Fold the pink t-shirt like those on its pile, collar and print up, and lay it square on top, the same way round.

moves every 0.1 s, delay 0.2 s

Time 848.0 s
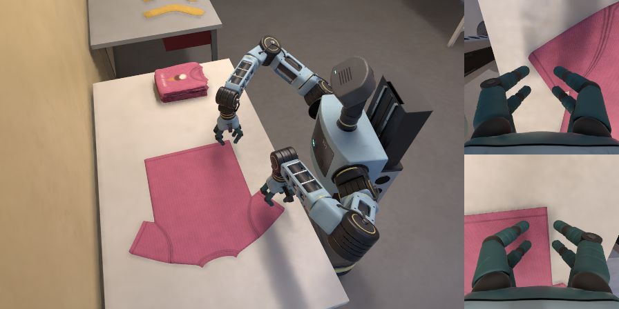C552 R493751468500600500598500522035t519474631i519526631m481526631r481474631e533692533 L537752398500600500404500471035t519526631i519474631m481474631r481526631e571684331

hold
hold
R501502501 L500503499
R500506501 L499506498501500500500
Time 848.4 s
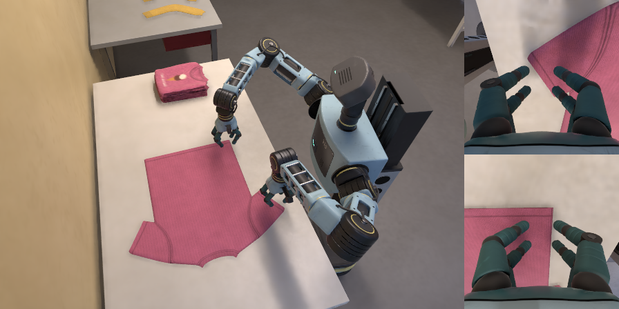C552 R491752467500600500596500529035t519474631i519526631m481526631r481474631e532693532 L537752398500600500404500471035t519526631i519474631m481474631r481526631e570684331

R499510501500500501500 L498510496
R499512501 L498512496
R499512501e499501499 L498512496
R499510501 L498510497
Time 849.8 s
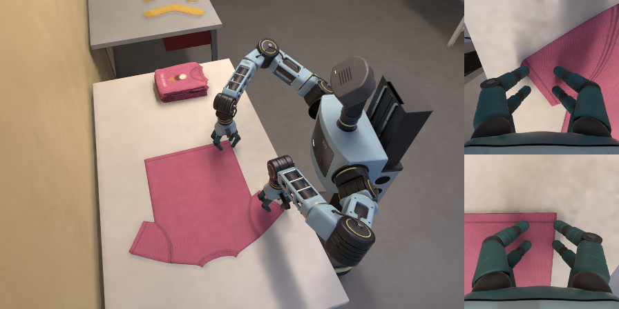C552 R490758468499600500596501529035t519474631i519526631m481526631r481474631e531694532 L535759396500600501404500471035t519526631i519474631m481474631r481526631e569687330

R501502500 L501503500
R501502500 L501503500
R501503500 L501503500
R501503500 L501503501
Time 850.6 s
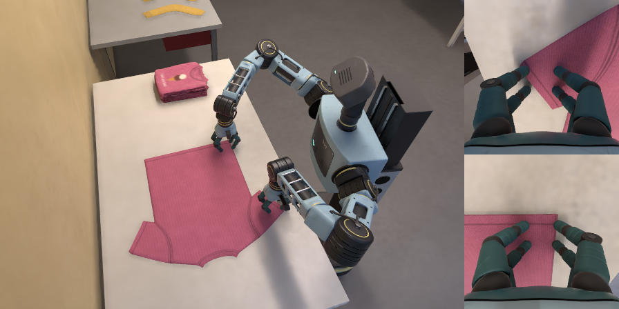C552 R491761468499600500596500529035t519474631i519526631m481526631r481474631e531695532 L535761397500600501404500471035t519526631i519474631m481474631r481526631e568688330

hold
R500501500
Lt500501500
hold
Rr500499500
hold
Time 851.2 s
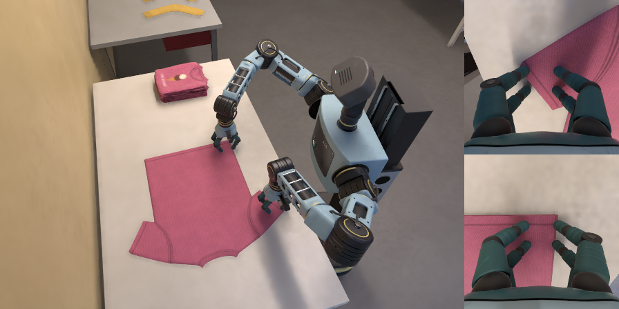C552 R491761468499600500596501529035t519474631i519526631m481526631r481474631e531695532 L535761397500600500404500471036t519526631i519474631m481474631r481526631e568688330

R501502500 L500502500
hold
Rr500499500
R500502500
Rt500501500i500498500m500498500r500501500 Li500501500m500501500r500499500
Rt500505499i500492498m500492498r500507499 L500502500t500495499i500508498m500508498r500492498
R499502500t500509498i500485496m500485496r500514497 L499503499t500490498i500516496m500516496r500484496
R499502500t500516495i500477491m500477491r500523492 L499502499t500483495i500525491m500525491r500475491
R498502500t500518494i500475489m500474489r500526489 L499501499t500480493i500528487m500528487r500471487
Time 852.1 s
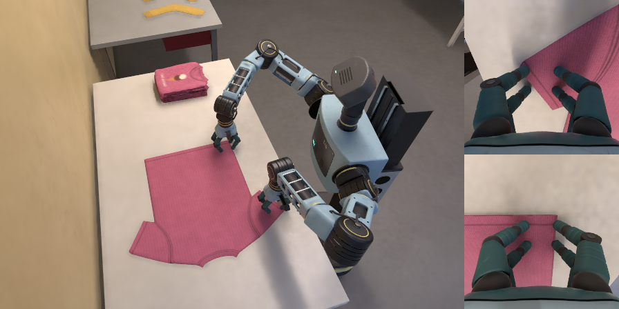C552 R490761468499600500596501529032t519475631i519523631m481523631r481475631e531695532 L535761397500600500404500471033t519525631i519475631m481476631r481524631e568688330

Ri500483493m500483493r500518493 L499501500t500486495i500518492m500518492r500481492
R499500499t500506499i500493498m500492497r500509497 L499501500t500494499i500507499m500510497r500490497
R499501499t500504500i500496500m500495499r500507499 L498501500t500497501i500503501m500506499r500494499
R498502499i500495499m500493499r500507498 L498502499i500502500m500505499r500495499
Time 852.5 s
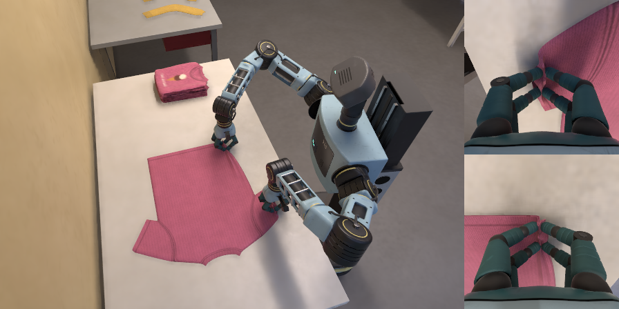C552 R490762468499600500596501529002t519488627i519506625m481507626r481491627e530696532 L534762396500600501404500471000t519511627i519494625m481492626r481507626e568688330

R498502500 L498503499t500498500i500502500m500504499r500496499
R498502500t500506498i500492497m500491496r500509496 L498503499t500498500i500503500m500505499r500495499
R497503499t500508498i500489496m500488495r500512495 L498503499t500498500
R497503499t500510496i500486494m500485493r500515493 L497502499t500496499i500507498m500509497r500492497
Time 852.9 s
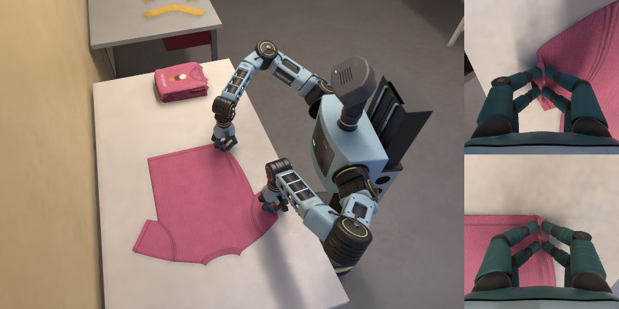C552 R489762467499600500596501529002t519489628i519507627m481508628r481491628e530696531 L534762396500600500404500471000t519510628i519493627m481492628r481508628e568688330

R497502499t500515493i500479489m500478488r500522488 Lt500491496i500515493m500516492r500485492
Rt500518491i500475485m500475484r500526484 L497503499t500488495i500518491m500520490r500481490
R498503499t500520490i500473483m500472482r500529482 Lt500484492i500524486m500525485r500475485
R498503499t500520489i500473482m500472481r500529481 L498502499t500482490i500526483m500528482r500473482
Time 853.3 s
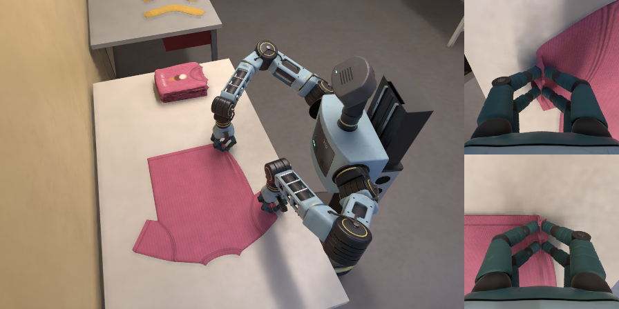C552 R488762467499600500596501529001t519489629i519506627m481507628r481491628e529696531 L533762396500600500404500471000t519509628i519493628m481492629r481507628e567688330

R497502499 L498502499t500481489i500528482m500530480r500471480
Rm500471481 L497502499t500480489i500528481m500530479
R498502500
hold
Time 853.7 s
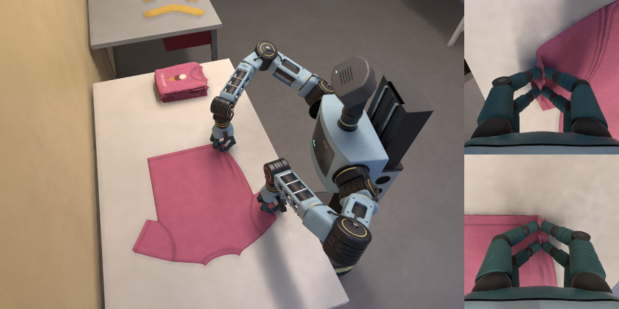C552 R488762467499600500596501529000t519489629i519506627m481507628r481491628e529696530 L532762396500600500404500471000t519509628i519493627m481493629r481507628e567688330

hold
hold
hold
hold
R500503500
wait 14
R499501500 L498498499
R499500500 L496495499
R499498500 L495491498
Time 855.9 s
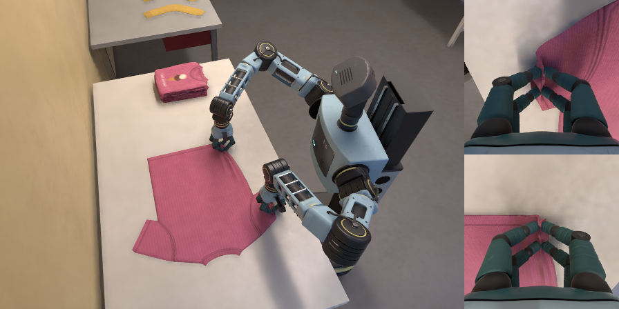C552 R487762467499600500596501529000t519489629i519506627m481507628r481491628e529696530 L532762395500600500404500471000t519509629i519493627m481493629r481507628e567688330

R499497500 L495488499
R499496500 L494487498
R499495500t500521489r500530480 L493486498
R498494499 L492486498
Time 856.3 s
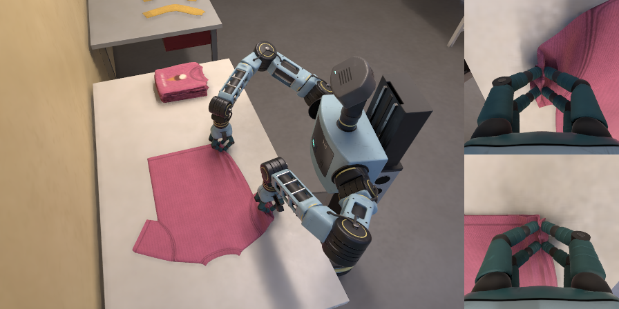C552 R486761467500600500596500529000t519489629i519506627m481507628r481491628e529696530 L530759395500600501404500471000t519509629i519493627m481493629r481507629e568688330

R498494499i500473481 L491486498
R497494499i500472481m500471480 L490486497
R497495499 L489486497
R496495499 L488486496
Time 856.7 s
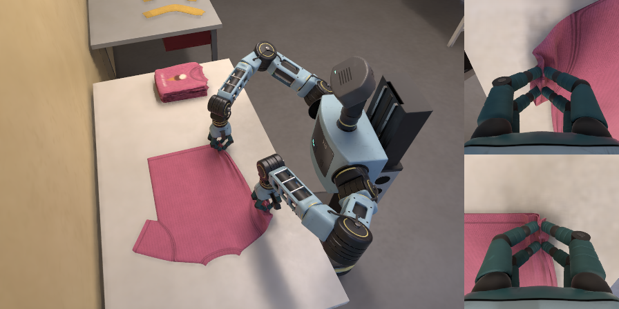C552 R485759466500600500596500529000t519489629i519506627m481507628r481491628e529695529 L526754394500600501404500471000t519509629i519493627m481493629r481507629e568687330

R496494499 L488485496
R496494499 L486485496
R495493499 L485484496
R494493498 L483483495
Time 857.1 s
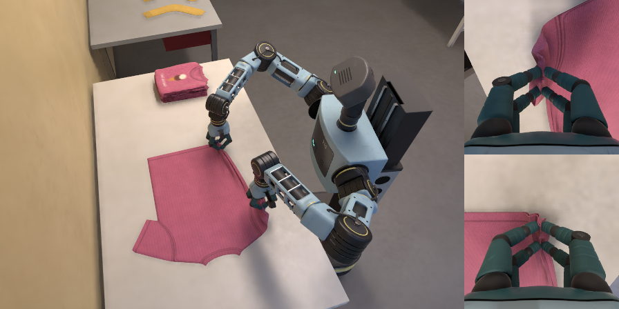C552 R484757466500600500596500529000t519489629i519506627m481507628r481491628e528695528 L523749393500600501404501471000t519509629i519493627m481493629r481507629e568687331

R493493498 L482482494
R492494497499500500500 L480482494
R491494497 L480483494e494493509
R491494498 L479484494
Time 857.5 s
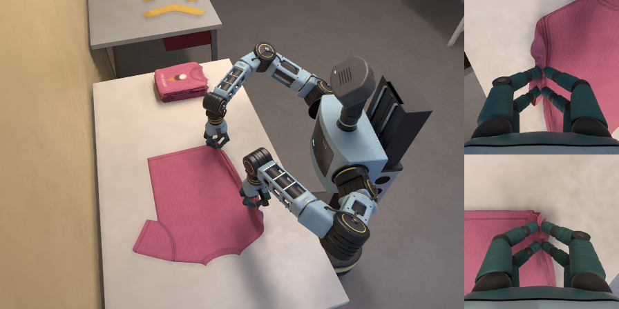C552 R482755465500600500596500529000t519489629i519506627m481507628r481491628e528694526 L516743391500600501404501471000t519509629i519493627m481493629r481507629e566686332

R491495498 L479486494
R492496498 L478489493
R492497497 L478493493
R493498498 L478497493
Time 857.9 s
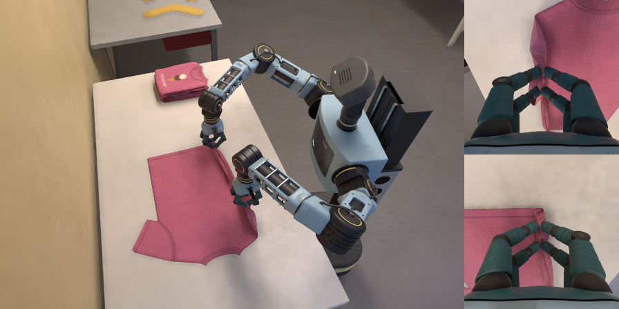C552 R478753464500600499596500529000t519489629i519506627m481507628r481491628e527695524 L508737388501600501404501471000t519509629i519493627m481493629r481507629e564684335

R494500498 L479501494
R494501499 L479505494
R494501498 L478508493
R494502498 L478511493
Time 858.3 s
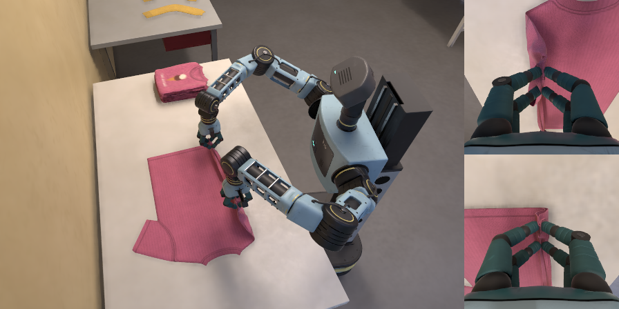C552 R475753463500600499596500529000t519489629i519506627m481507628r481491628e526695522 L501736386501600501404501471000t519509629i519493627m481493629r481507629e560684338

R495502498 L478512493
R495503499 L480513494
R496503499 L481514494
R497503499 L482514495
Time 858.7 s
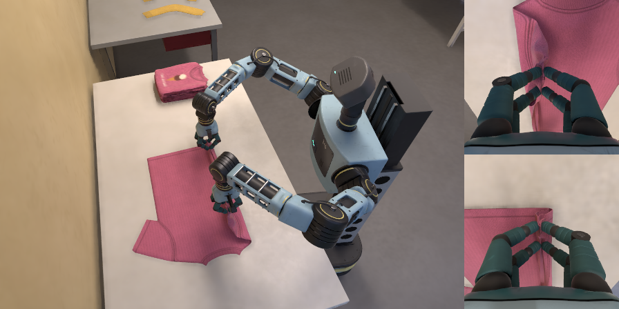C552 R473753462500600499596500529000t519489629i519506627m481507628r481491628e525696520 L492740383501600501404501471000t519509629i519494627m481493629r481507629e556686340

R498503499 L483513495
R500503500 L485513496
R501503500 L487512496
R501503501 L489512497
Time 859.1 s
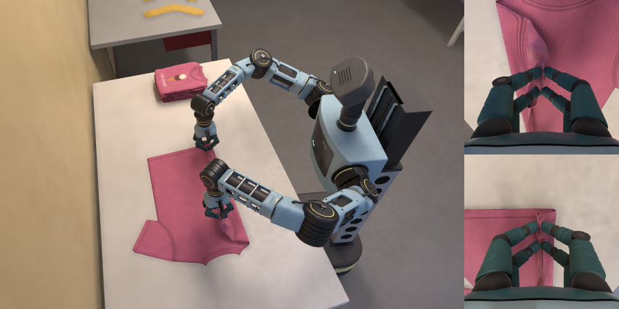C552 R471755462500600499596500529000t519489629i519506627m481507628r481491628e524696518 L485745381501600501404501471000t519509629i519494627m481493629r481507629e552689342

R501503501 L490512497
R501503501 L491512497
R501503500 L491512497
R501503500 L492512497
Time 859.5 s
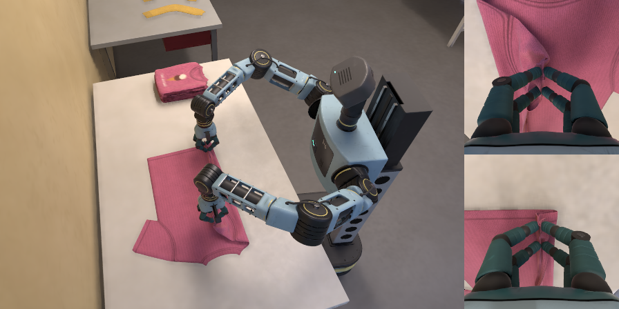C552 R471756462500600499596500529000t519489629i519506627m481507628r481491628e524697519 L481750380501600501404501471000t519509629i519494627m481493629r481507629e549691344

R501503500 L493512498e494503506
R501503501 L494511498
R501503501 L494510498
R501503501 L495510499
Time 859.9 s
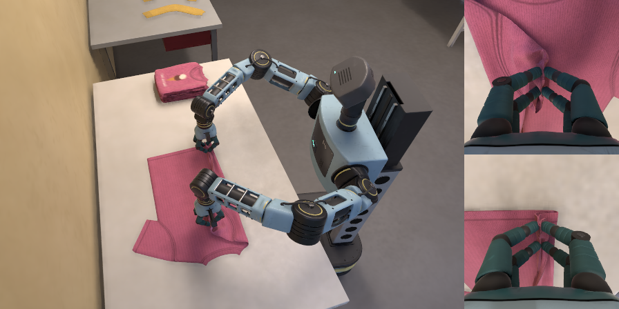C552 R471757462500600499596500529000t519489629i519506627m481507628r481491628e524697519 L477754379500600501404501471000t519509629i519494627m481493629r481507629e547693345

R501503500 L496509499
R501502500 L498506499
hold
hold
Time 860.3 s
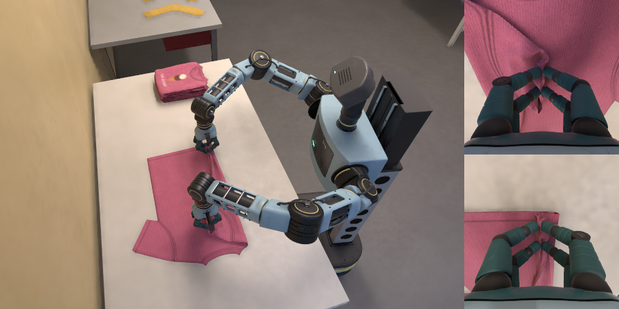C552 R471759462500600499596500529000t519489629i519506627m481507628r481491628e524698519 L475758378500600501404501471000t519509629i519494627m481493629r481507629e545694347

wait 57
Rt500519490i500474483m500473482r500528482 Lt500482490i500526484m500527482r500473482
Rt500518491i500476485m500475484r500527484 L500499500t500484492i500523487m500525485r500476485
R500499500501500500500t500513494i500483491m500482490r500520490 L499499500499501500500t500489495i500516492m500518490r500482490
R499499500t500501500i500499500m500498499r500504499 Lt500501500i500501500m500502499r500498499
R498499500t500493502i500511503m500510502r500492502 L499499500t500508502i500490503m500491502r500510502
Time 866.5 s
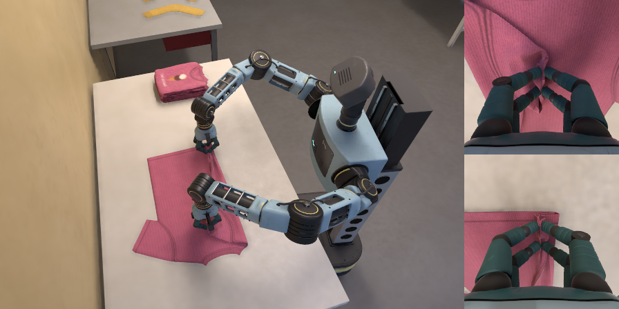C552 R471759462500600499596500529000t518489629i519506627m481507628r481491628e524698519 L475758378500600501404500471000t519509629i519494627m481493629r481507629e545695346

R498499499t500490502i500515503m500514503r500488502 L498499500t500510502i500486503m500487502r500513502
R498499499t500489502i500515503m500516503r500486502 L497498499t500511502i500485503m500486502r500515502
R497499499t500494500i500509501m500509501r500491501 L497498499t500506501i500491501m500491501r500509501
R497498499t500497500 L497498499t500504500i500495500m500495500
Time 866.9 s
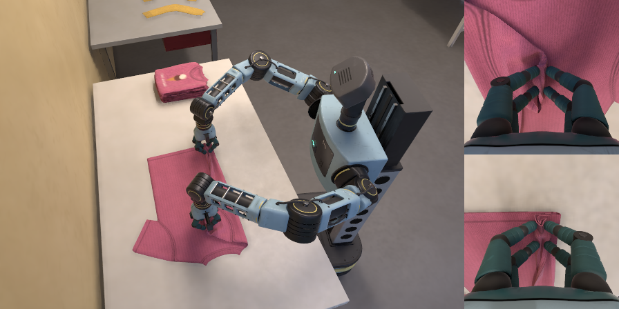C552 R470758462500600500596500529014t518484631i519514630m481514630r481486630e523698518 L474758378500600500404500472013t519516630i519487630m481486630r481514630e544695347

R497498499500500500500t500498500i500503500m500503500r500497500 L497498499t500503500i500496500m500497500r500503500
R496498499m500502500 L496498499
R496498499t500498500i500502500m500502500r500498500 L496498499t500502500m500498500r500502500
R496499499 L495498499
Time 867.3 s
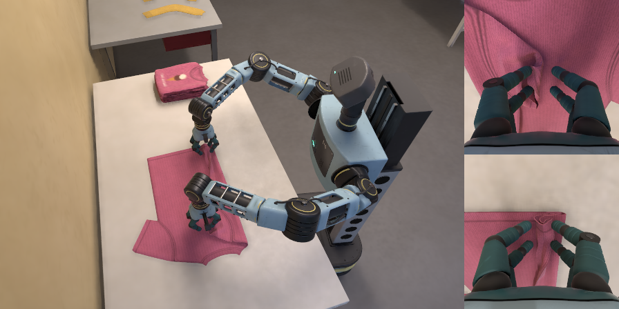C552 R469758461500600500596500529029t518477631i519523631m481523631r481477631e523698516 L473758378500600500404500472029t519523631i519477631m481477631r481522631e543695348

R495499498m500501500r500499500 L495499499t500501500i500499500m500498500r500501500
R494499498t500499500i500501500r500499500 L494499498r500501500
R493498497m500501500r500499500 L493498498t500501500i500499500r500501500
R492498497 L491498497i500499500r500501500
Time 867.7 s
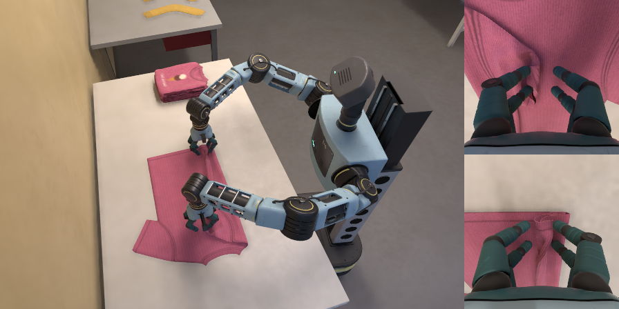C552 R467758461500600500596500529033t518475631i519525631m481525631r481476631e522699514 L471757377500600500404500472033t519525631i519476631m481476631r481524631e542696350

R491498497t500499500i500501500m500501500r500499500 L490498497i500499500r500501500
R490498497 L490498497
R489498497 L490497497
R489497497 L490496497
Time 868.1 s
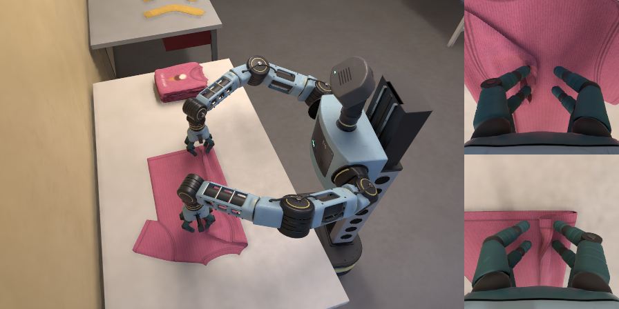C552 R464757460500600500596500529034t518475631i519525631m481525631r481475631e521700511 L468757376501600500404500472035t519526631i519475631m481475631r481525631e540697352

R490497497 L490496497
R490495497 L491495498
R491493497 L492494498
R491490498 L493491498
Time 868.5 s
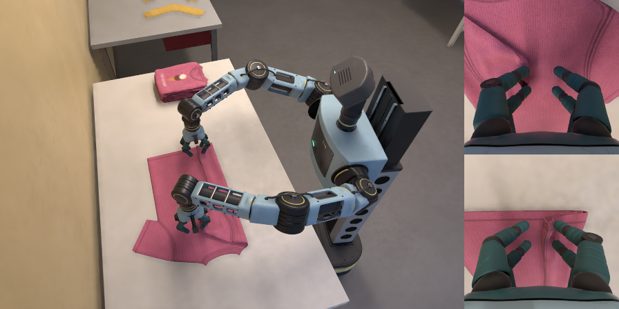C552 R460757459500600500596499529036t518474631i519526631m481526631r481474631e520701506 L464756375501600500404501472035t519526631i519474631m481475631r481526631e538699356

R492487498 L494488498
R492485498 L494485498
R493484498 L495484498
R496488498 L497489499
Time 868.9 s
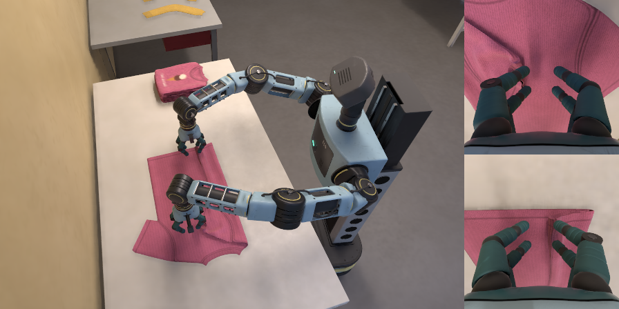C552 R456754458500600500596499529036t518474631i519526631m481526631r481474631e520702501 L460753374501600500404500472035t519526631i519474631m481475631r481526631e536700359

hold
hold
R501499501
hold
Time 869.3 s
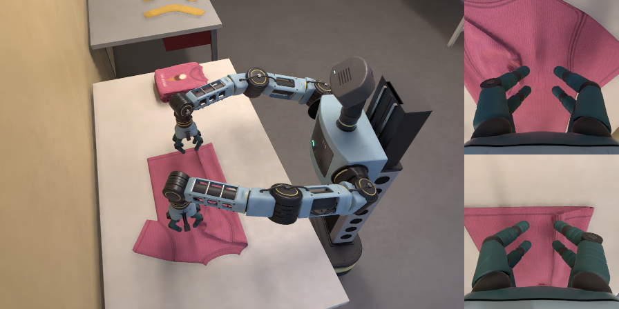C552 R454750457500600500596500529036t518474631i519526631m481526631r481474631e520702496 L459749373500600500404500471035t519526631i519474631m481475631r481526631e535700363

hold
L502498500
R502495500e500496496 L502494500e499496502
R502487500e500488496 L502486501e499488502
R502477500e500479495 L502477501e499480502
R502470501e500475495 L502470501e499475503
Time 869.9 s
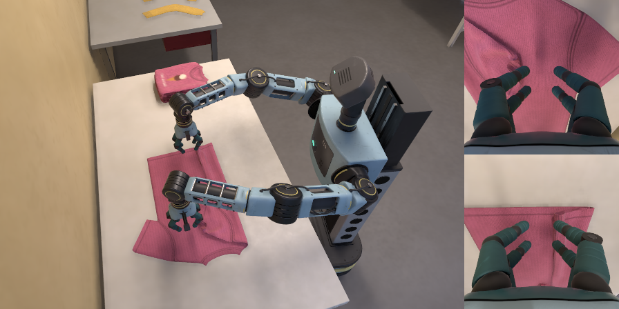C552 R454749457500600500596500529036t518474631i519526631m481526631r481474631e520701496 L459749373500600500404500472035t519526631i519474631m481475631r481526631e535699363

R502467501e500473494 L502467500e498473504
R502467501e500473495 L501468500e498473505
R502472501e500475497 L501472500e499474503
R502480501e499479499 L502480501e499478500
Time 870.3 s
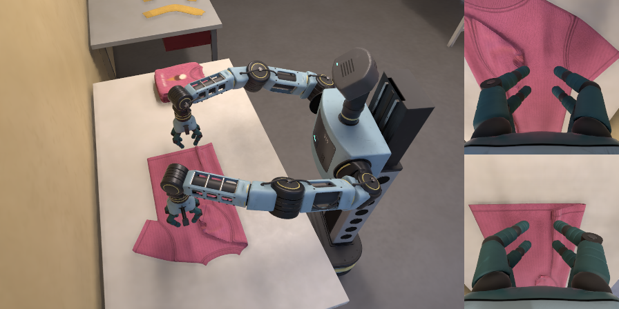C552 R454741457500600500596500529036t518474631i519526631m481526631r481474631e520692495 L459741373500600500404500472035t519526631i519474631m481475631r481526631e535691363

hold
hold
hold
L501499500
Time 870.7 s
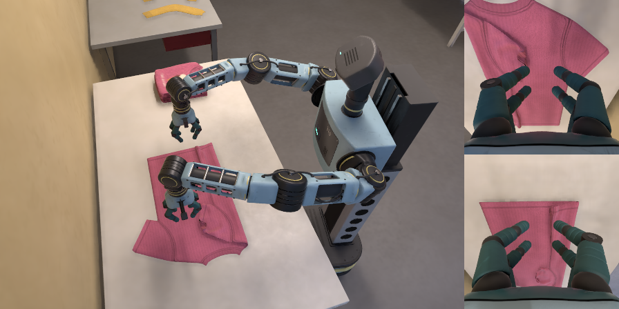C552 R454732457500600500596500529036t518474631i519526631m481526631r481474631e520684495 L459732373500600500404500472035t519526631i519474631m481475631r481526631e535682363

hold
hold
B501500500
B508502500
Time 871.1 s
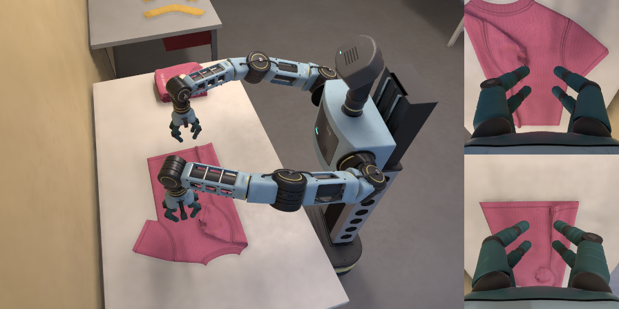C552 R454732457500600500596500529036t518474631i519526631m481526631r481474631e520684496 L458732373500600500404500472035t519526631i519474631m481475631r481526631e535682363

B518504500
B529505500
B538507500
B544508499
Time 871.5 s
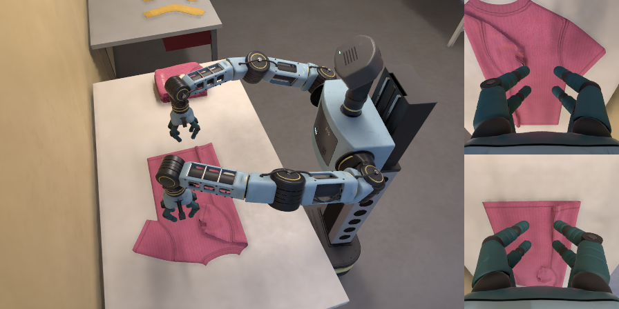C552 R451731456500600500596500529036t518474631i519526631m481526631r481474631e516684494 L456731373500600500404500472035t519526631i519474631m481475631r481526631e531682362

B546509499
B544509500
B540508500
L504498501500500501500 B533506500
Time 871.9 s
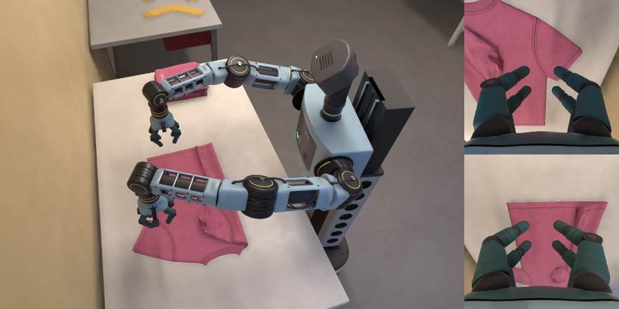C552 R433732451500600500596500529036t518474631i519526631m481526631r481474631e499684489 L437732368500600500404500472035t519526631i519474631m481475631r481526631e514682358

B524505500
B513503500
hold
hold
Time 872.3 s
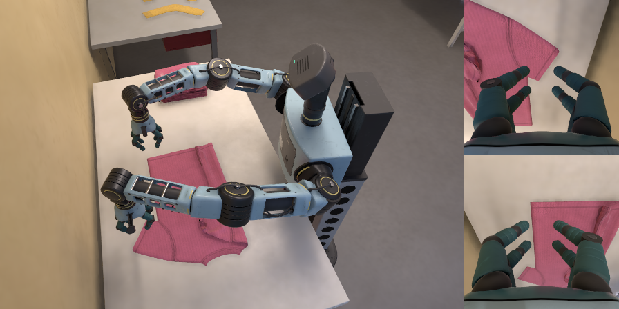C552 R418732446500600500596500529036t518474631i519526631m481526631r481474631e485684486 L423732363500600500404500472035t519526631i519474631m481475631r481526631e500682352

hold
L501501500
hold
hold
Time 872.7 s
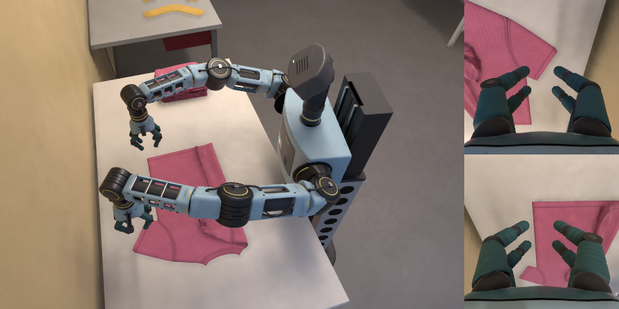C552 R418731446500600500596500529036t518474631i519526631m481526631r481474631e484684485 L423731363499600500404499472035t519526631i519474631m481475631r481526631e499682352

hold
hold
hold
hold
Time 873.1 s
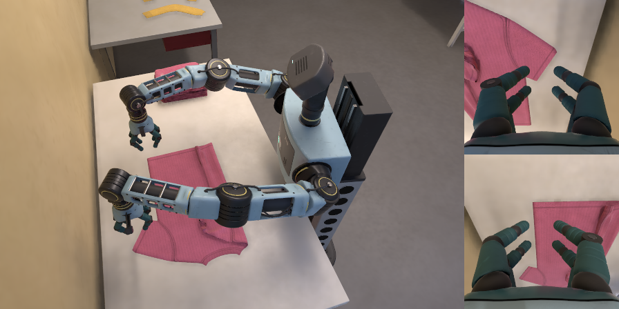C552 R418732446500600500596500529036t518474631i519526631m481526631r481474631e484684485 L423732363500600500404500472035t519526631i519474631m481475631r481526631e499682352

R502505501 L501505500
R503511501 L501511500
R503517501 L501517500
R503520501 L500520500
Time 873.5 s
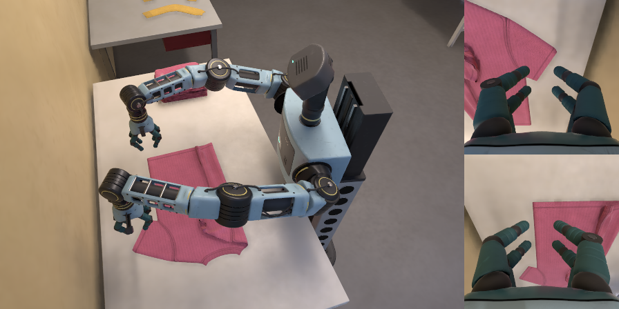C552 R418732446500600500596500529036t518474631i519526631m481526631r481474631e484684485 L423732363500600500404500472035t519526631i519474631m481475631r481526631e499682352

R503522502 L500522499
R503523501 L500523499
R503524502 L500524499
R503525501 L500524500
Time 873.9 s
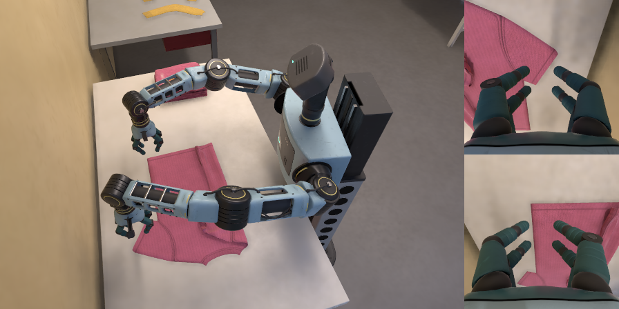C552 R418739446500600500596500529036t518474631i519526631m481526631r481474631e483686488 L422739363500600500404500472035t519526631i519474631m481475631r481526631e498685351

R504524501 L500524500500499500500
R503522501 L500522500
R503519502 L500520500
R503516502 L500516500
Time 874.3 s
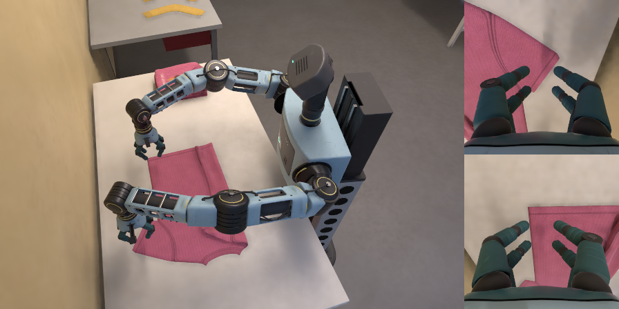C552 R419748447500600500596500529036t518474631i519526631m481526631r481474631e483689490 L421748362500600500404500471035t519526631i519474631m481475631r481526631e498688350

R502510501 L501510500
hold
hold
hold
